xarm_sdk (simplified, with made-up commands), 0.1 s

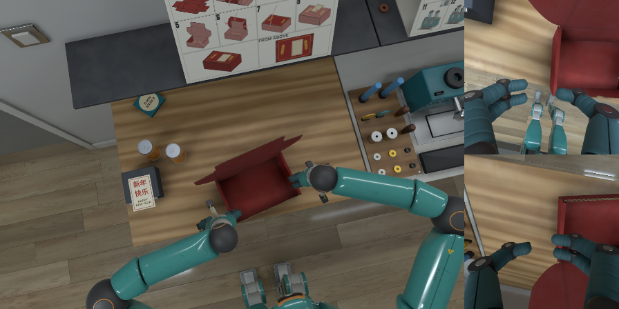R 525 -145 145, 15 -9 -98, -22 97 -12, 29, tips 0 -23 130, 12 22 130, -12 24 131. L 442 164 158, 21 5 -98, 22 -98 0, 40, tips 0 29 130, 12 -28 131, -12 -28 131. Base. Camera 449 119 1193, 18 -3 -98, -20 -98 0
right.set_servo_cartesian([524.6, -145.4, 144.6, -173.2, 7.2, -166.3])
right.set_gripper_position(195)
right.move_thumb(0.0, -23.1, 129.6)
right.move_index(11.5, 21.6, 130.3)
right.move_middle(-11.5, 24.0, 130.7)
left.set_servo_cartesian([442.5, 163.6, 157.5, 180.0, -12.2, 12.5])
left.set_gripper_position(267)
left.move_thumb(0.0, 28.8, 130.0)
left.move_index(11.5, -27.6, 131.0)
left.move_middle(-11.5, -28.1, 130.6)
base.move(0.0, 0.0, 0.0)

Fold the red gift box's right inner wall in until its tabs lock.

right.set_servo_cartesian([540.6, -138.5, 129.1, -165.4, 3.1, -166.6])
right.set_gripper_position(159)
right.move_thumb(0.0, -21.4, 129.6)
right.move_index(11.5, 18.3, 130.3)
right.move_middle(-11.5, 19.1, 130.7)
left.set_servo_cartesian([442.6, 163.9, 157.1, 179.9, -12.2, 12.5])
left.move_thumb(0.0, 29.3, 129.4)
left.move_index(11.5, -27.7, 130.9)
left.move_middle(-11.5, -27.5, 131.0)
base.move(0.0, 0.1, 0.0)
